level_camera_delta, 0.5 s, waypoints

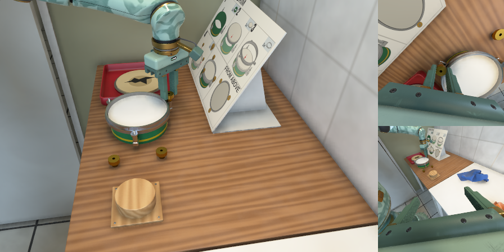R -210 228 -40, 36 47 81, 93 -11 -35, 110. L -53 427 691, 1 100 1, -69 1 -72, 24. Base. Camera 504, 0 62 79, 100 0 0

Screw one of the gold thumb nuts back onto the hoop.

R500500500 L500499500501620501491 B500500500
